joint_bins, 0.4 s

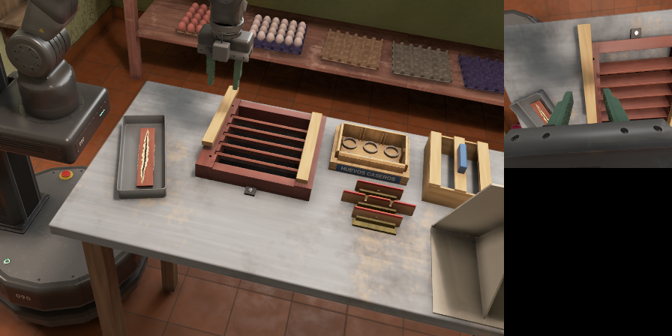R joints 0 27 77 0 76 -89, 548 -69 133, 0 0 -100, 100 -2 0, 46. Torso joints 347. Base. Camera 766 -1039 808, -10 72 -69, 98 21 8

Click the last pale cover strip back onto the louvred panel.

128 134 141 122 108 130 107 128 128 128 128
